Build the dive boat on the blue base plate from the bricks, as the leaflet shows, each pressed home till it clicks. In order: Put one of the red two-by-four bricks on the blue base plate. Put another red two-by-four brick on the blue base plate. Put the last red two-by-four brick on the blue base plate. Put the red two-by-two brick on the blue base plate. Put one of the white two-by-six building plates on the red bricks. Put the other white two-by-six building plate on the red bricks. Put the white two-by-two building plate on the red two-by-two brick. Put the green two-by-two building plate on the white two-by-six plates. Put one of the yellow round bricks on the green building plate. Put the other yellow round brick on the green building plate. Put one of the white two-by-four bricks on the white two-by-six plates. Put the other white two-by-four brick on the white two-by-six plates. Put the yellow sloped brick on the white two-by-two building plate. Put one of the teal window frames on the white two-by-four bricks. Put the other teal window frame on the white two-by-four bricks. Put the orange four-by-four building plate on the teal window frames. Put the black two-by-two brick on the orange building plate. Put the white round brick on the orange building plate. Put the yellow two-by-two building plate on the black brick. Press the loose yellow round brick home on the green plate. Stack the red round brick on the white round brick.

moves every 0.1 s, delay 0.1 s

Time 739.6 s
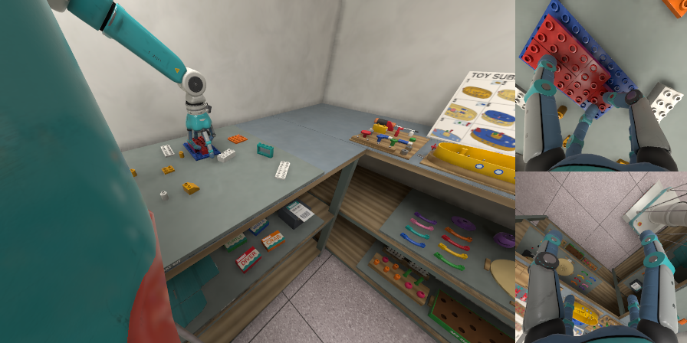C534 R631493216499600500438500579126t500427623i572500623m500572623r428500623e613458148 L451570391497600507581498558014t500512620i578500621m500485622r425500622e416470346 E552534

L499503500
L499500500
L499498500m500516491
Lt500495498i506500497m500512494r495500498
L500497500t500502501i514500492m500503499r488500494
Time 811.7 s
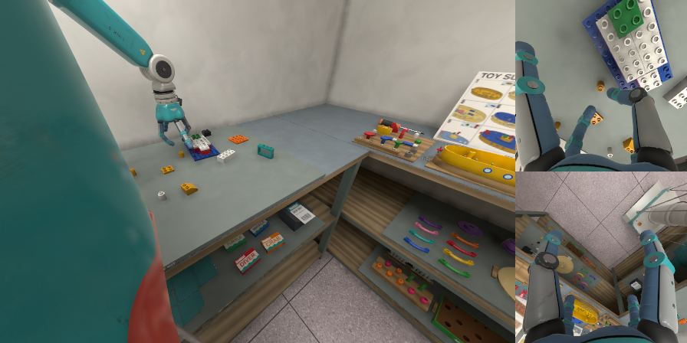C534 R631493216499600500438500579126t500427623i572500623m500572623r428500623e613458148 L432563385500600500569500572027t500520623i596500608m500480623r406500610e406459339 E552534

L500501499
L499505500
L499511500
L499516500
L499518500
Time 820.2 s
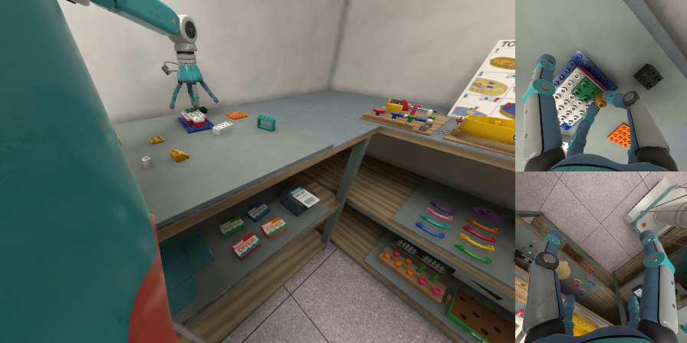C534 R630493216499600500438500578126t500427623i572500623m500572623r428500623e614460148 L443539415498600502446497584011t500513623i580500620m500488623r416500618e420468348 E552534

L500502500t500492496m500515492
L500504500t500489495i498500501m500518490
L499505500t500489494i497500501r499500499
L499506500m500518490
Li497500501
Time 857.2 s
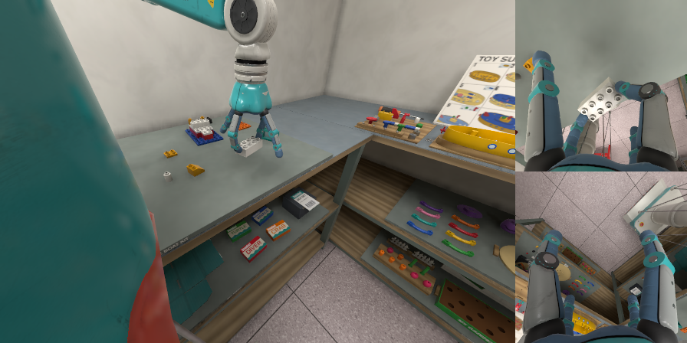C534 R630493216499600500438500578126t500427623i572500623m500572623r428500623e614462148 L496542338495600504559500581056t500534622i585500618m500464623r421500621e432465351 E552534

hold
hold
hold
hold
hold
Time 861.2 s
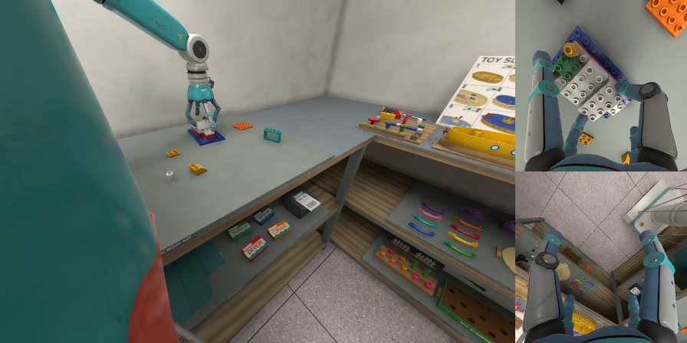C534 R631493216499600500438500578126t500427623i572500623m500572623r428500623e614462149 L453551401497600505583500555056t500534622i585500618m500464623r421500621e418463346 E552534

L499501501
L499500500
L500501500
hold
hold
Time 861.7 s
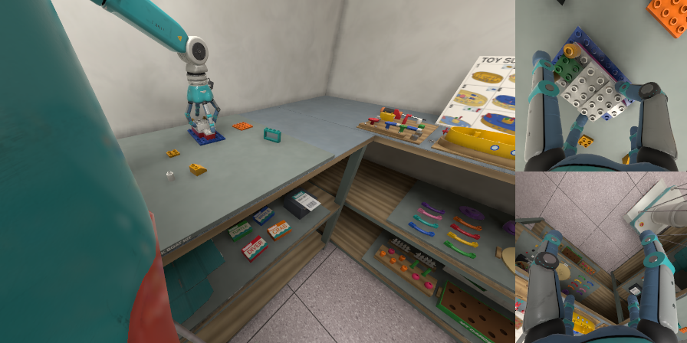C534 R631493216499600500438500578126t500427623i572500623m500572623r428500623e614462149 L453552401498600505583499555056t500534622i585500618m500464622r421500621e418463346 E552534

L500502500t500471487m500543476r501500500
L500503500t500473489m500540479
L500503500t500475491m500538482r502500501
L500504500t500476492m500536484r502500501
L500502500t500477492m500535484
L500499500t500483495m500527491
Lt500494498m500510498r499500500
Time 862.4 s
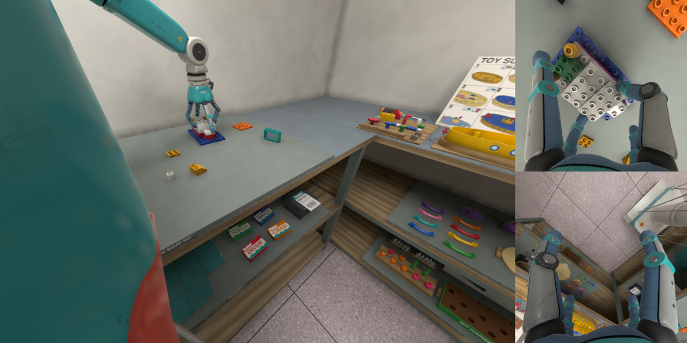C534 R631493216499600500438500578126t500427623i572500623m500572623r428500623e614462149 L453552401498600505583499555057t500535623i585500618m500464622r424500622e418463346 E552534

L500500500500500500500t500500499m500499500
Lt500502500m500498500
Lt500502500m500498500
hold
L499498500t500501500
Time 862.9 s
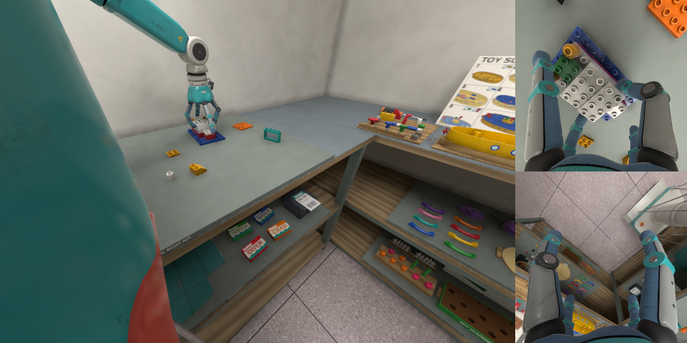C534 R631493216499600500438500578126t500427623i572500623m500572623r428500623e614462149 L453552401497600505583499555063t500537623i585500618m500461623r423500622e418463346 E552534

L498492499
L498488498t500497501i511500491m500504501r481500487
L499490498t500496501
L499496499499500500500t500496500i510500492m500505500
Lt500495500m500505500
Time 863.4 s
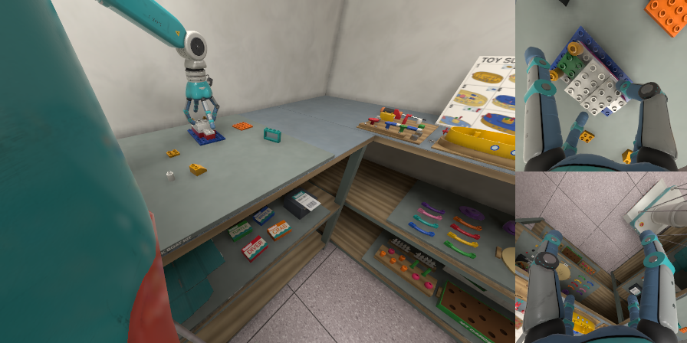C534 R631493216499600500438500578126t500427623i572500623m500572623r428500623e614462149 L453549401498600505583499555058t500535623i591500613m500464623r408500612e417462346 E552534

L500499500m500505500
Lt500494499i502500498m500508499
Lt500499500m500503500
Lm500501500
hold
L499501500
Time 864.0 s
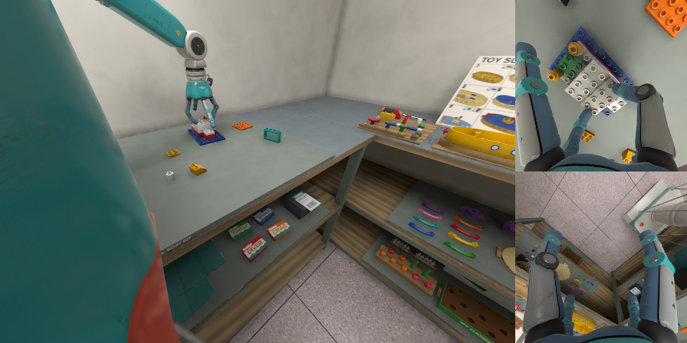C534 R631493216499600500438500578126t500427623i572500623m500572623r428500623e614462149 L453549401497600504583500555046t500530623i596500609m500470623r404500609e417462346 E552534

L499503500
L499505499
L499508499m500499501
L499510499
L498513499m500499501
L497515500
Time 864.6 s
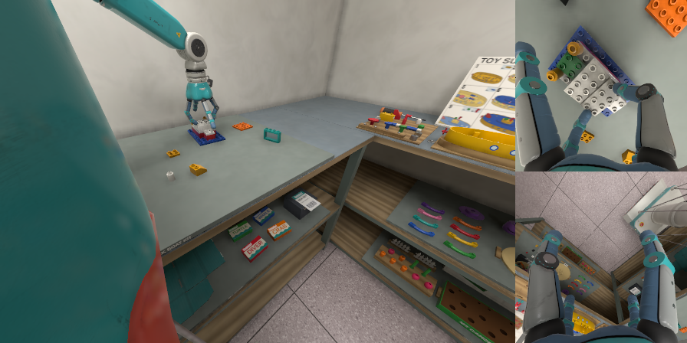C534 R631493216499600500438500578126t500427623i572500623m500572623r428500623e614462149 L453550401498600505583499555046t500530623i596500609m500470622r404500609e417462346 E552534

L497515499
L498515499t500495499i499500501m500506500r501500500
L498515499t500489497i495500504m500514497r503500503
Lt500482494m500523492r505500504
Lt500482493i495500504m500523491r505500504
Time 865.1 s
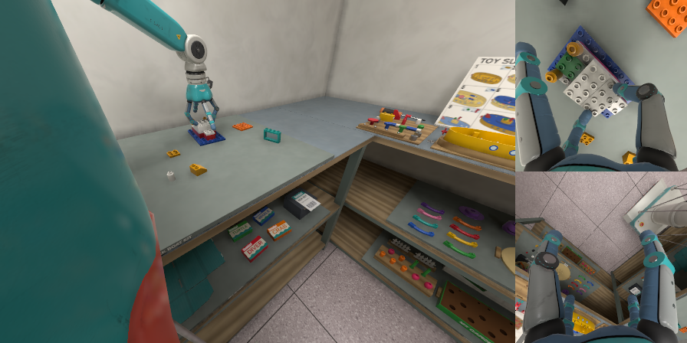C534 R631493216499600500438500578126t500427623i572500623m500572623r428500623e614462149 L453551402498600505583498555044t500530622i595500610m500472621r405500610e417463347 E552534

Lt500486495i495500504m500521493r505500504
Lt500488496i495500504m500518495r505500504
Lt500489497i494500504m500516496r506500504
L498510499t500490497i494500504m500515496r506500504
L499506499i494500504r505500503
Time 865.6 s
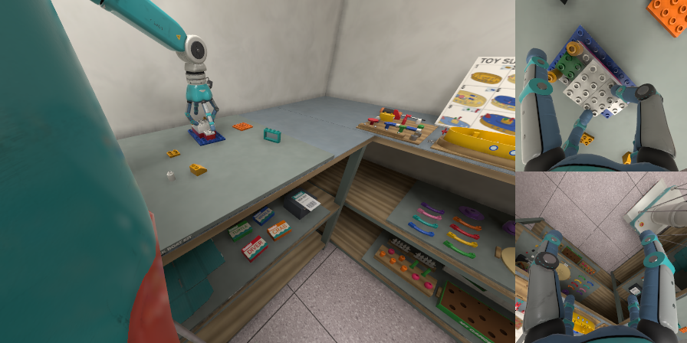C534 R631493216499600500438500578126t500427623i572500623m500572623r428500623e614462149 L453551401498600505583499556040t500527621i586500616m500473620r414500616e417463347 E552534

L499502500t500491498i494500503m500513497r506500503
L500499500500500501500t500492498m500511497
L500499500t500496499i501500499m500507499r499500499
Lt500503501i510500493m500498501r490500494
L499499500t500508501i514500491m500492502r486500491
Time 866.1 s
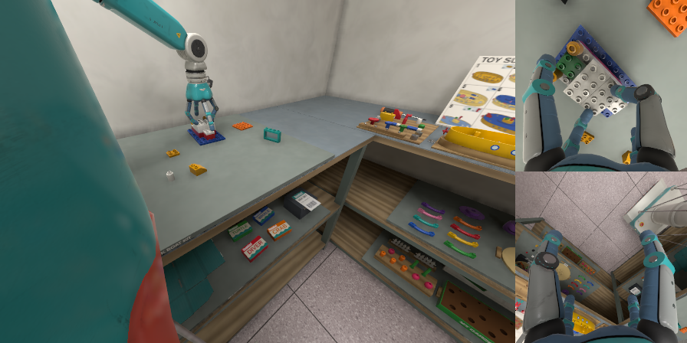C534 R631493216499600500438500578126t500427623i572500623m500572623r428500623e614462149 L453551401497600505583500556039t500527622i581500619m500474621r419500619e417462346 E552534

Lt500508501i513500491m500491502r488500491
Lt500508501i509500493m500490501r493500494
Lm500491501
Lt500501500i502500498r498500498
L500498499m500499500
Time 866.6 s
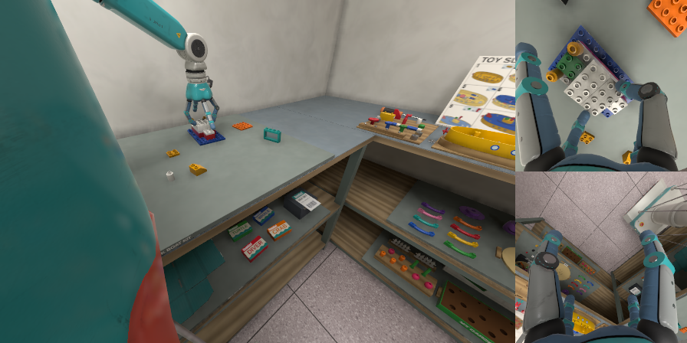C534 R631493216499600500438500578126t500427623i572500623m500572623r428500623e614462149 L453551401497600505583500556058t500536623i596500609m500464623r407500612e417462346 E552534

L500493499t500499500m500502500r498500498
L500485500t500496500m500504500r496500496
L499476499500499500500t500495500m500505500r496500496
L499472496500496500500t500495500m500505500
L502479486500489500500t500496500m500505500
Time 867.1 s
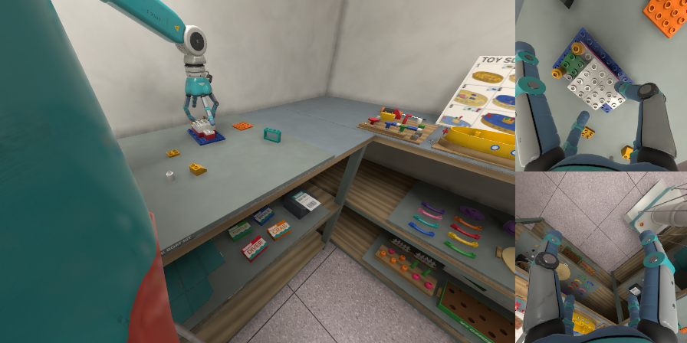C534 R631493216499600500438500578126t500427623i572500623m500572623r428500623e614462149 L453545401497600505583500556053t500532623i596500608m500466623r408500612e416460345 E552534

L504490475501482500500t500499500m500502500
L504501467501475501500t500494498i498500502m500509497r497500497
L504507464501471501500t500499500i500500501m500502500r496500496
L505508466501469501500t500494498i498500502m500509497r497500497
L505507468501468501500t500502501i500500499m500498501r496500496
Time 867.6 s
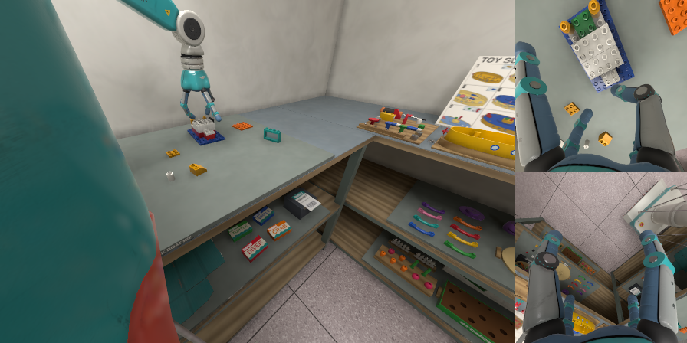C534 R631493216499600500438500578126t500427623i572500623m500572623r428500623e614462149 L455542386493600505553500585040t500527622i596500609m500474622r408500612e410453340 E552534

L505507469501468501500m500498501r497500497
L505507470500468502500i503500497
L504507471500469502500i503500497
L504508471500469501500
L504507470500468501500
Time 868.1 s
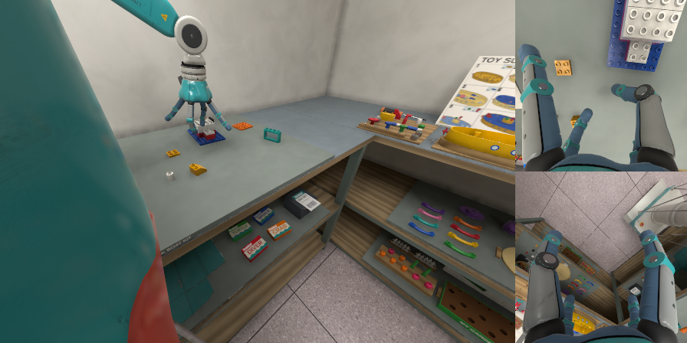C534 R631493216499600500438500578126t500427623i572500623m500572623r428500623e614462149 L457546369488599501499499600042t500528623i594500611m500473623r409500613e410453340 E552534

L505507469499468501500
L505508468499468502500
L505508467499469502500
L505508465499470501500
L504508465499472501500
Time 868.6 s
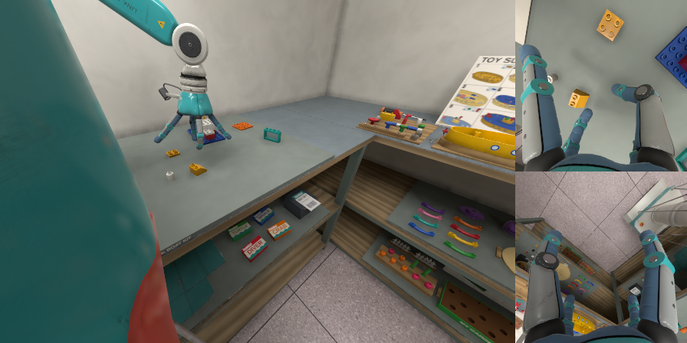C534 R631493216499600500438500578126t500427623i572500623m500572623r428500623e614462149 L460551352487599492444499583042t500528623i593500611m500472623r409500613e410455341 E552534

L503507473499480500500
L503504482499488500500
L501501491
L500500497500498500500
hold
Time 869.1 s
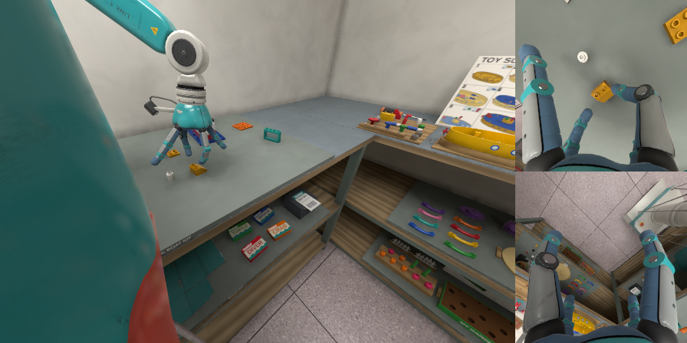C534 R631493216499600500438500578126t500427623i572500623m500572623r428500623e614462149 L461553342488598487424499566042t500528623i593500611m500472623r409500613e410456341 E552534

hold
L499501500
L499505499
L499511499499501500500
L499514499
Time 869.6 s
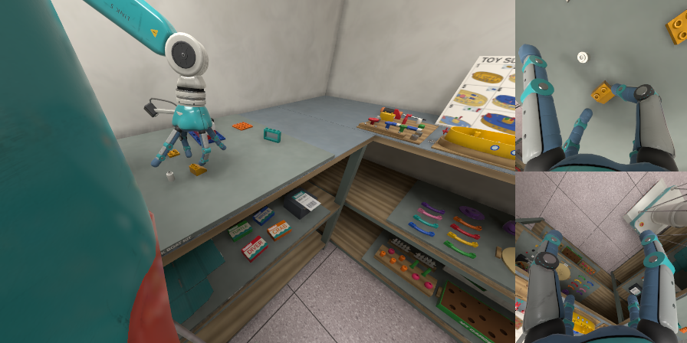C534 R631493216499600500438500578126t500427623i572500623m500572623r428500623e614462149 L461555341488599487424499565042t500528623i593500611m500472623r409500613e411457341 E552534

L499512500
L499508500t500496500i503500497m500504500r495500496e504503503
Lt500488500m500511500e504500502
Lt500492500m500507500
Lt500492496i502500498m500513495r499500499
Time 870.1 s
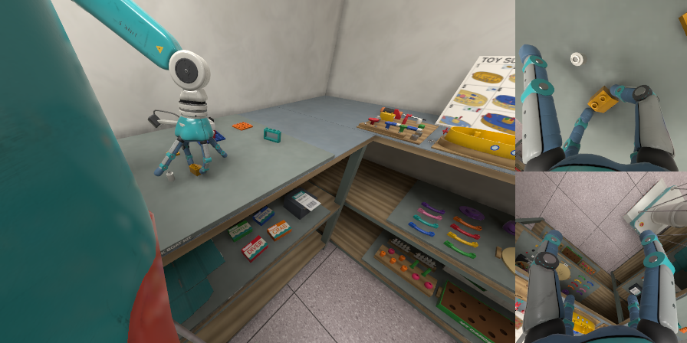C534 R631493216499600500438500578126t500427623i572500623m500572623r428500623e614462149 L461560341488598487425500566030t500522623i593500612m500478623r405500610e413459343 E552534

L499499499t500482489i501500500m500527484r502500502
Lt500472482i498500502m500538471r505500504
Lt500472481i496500503m500538470r505500504
Li495500504r505500504
L500498500t500473482i495500504r505500504
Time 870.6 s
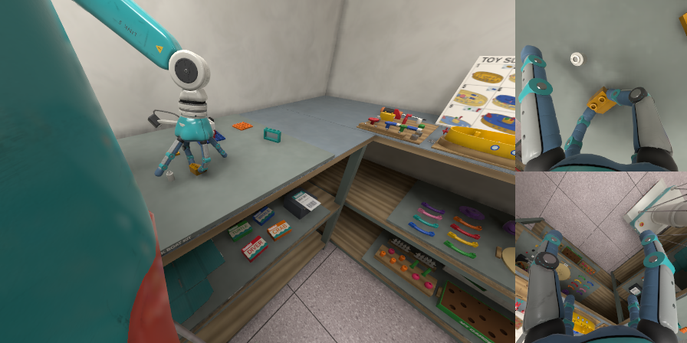C534 R631493216499600500438500578126t500427623i572500623m500572623r428500623e614462149 L461560341488598487425500566025t500519622i590500614m500481622r409500613e413459343 E552534

L500493500i495500503r506500504
L500485500500502500500i497500502
L499474504500511500500
L499466510500522500500i496500502r504500502
L498467519500529500500i497500502r505500503
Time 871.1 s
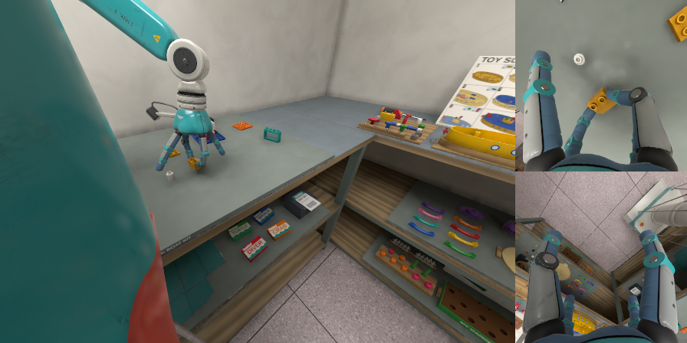C534 R631493216499600500438500578126t500427623i572500623m500572623r428500623e614462149 L461555342487598487429500571024t500519621i585500617m500480622r416500618e411456341 E552534

L498473526500532500500
L497481531500533501500i497500502r504500502
L497487532500533501500i498500501
L497492532500533500500
L498495531500534500500r502500501
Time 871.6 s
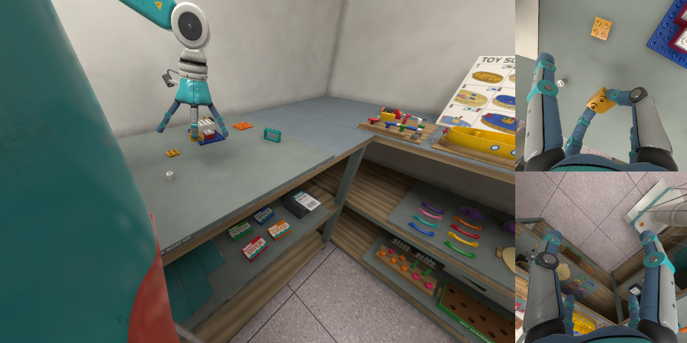C534 R631493216499600500438500578126t500427623i572500623m500572623r428500623e614462149 L460542358482598497485500599024t500519621i581500620m500480622r422500621e410452339 E552534

L497497531500534500500
L497498532500533501500i499500500r502500501
L496499533501533501500
L496499533501533500500i498500501m500538470
L496498535500534500500i497500501r501500500
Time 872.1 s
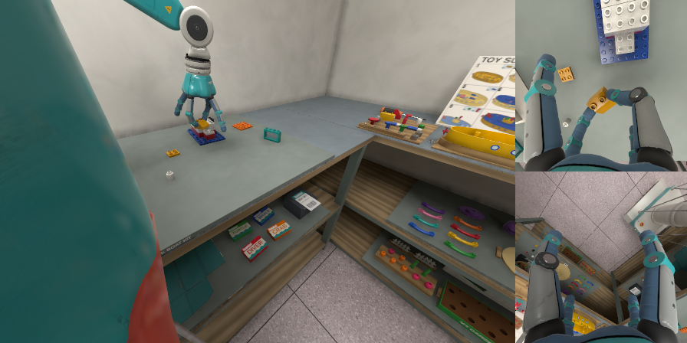C534 R631493216499600500438500578126t500427623i572500623m500572623r428500623e614462149 L458541376484598508545500589024t500519621i579500620m500480622r424500622e411454341 E552534

L497498537500533500500
L497501536500528500500
L496503530500522500500i498500501
L497507517501513500500
L499510505501505500500
